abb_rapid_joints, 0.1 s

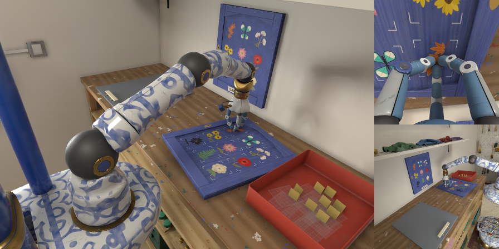R joints -7 62 8 50 -7 68 -37, 678 123 30, 1 2 -100, 63 77 2, 7, tips 0 -11 147, 10 5 147, -9 6 147. Torso joints 493. Base. Camera -29 -462 593, 51 68 -53, 81 -59 3
MoveAbsJ [-7.4,62.1,8.1,49.7,-6.5,68.0,-37.0], vmax, fine, tool0;
g_MoveTo 6.7;
Set_thumb [0.0,-11.4,146.5];
Set_index [10.4,5.5,146.9];
Set_middle [-9.4,5.6,146.7];
Set_torso [493.2];
Set_base [0.0,0.0,0.0];

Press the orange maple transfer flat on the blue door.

MoveAbsJ [-7.4,63.2,8.1,49.0,-6.5,67.9,-37.1], vmax, fine, tool0;
g_MoveTo 7.2;
Set_thumb [0.0,-12.0,146.4];
Set_index [9.8,5.5,146.9];
Set_middle [-10.3,5.7,146.6];
Set_base [0.0,0.1,0.0];
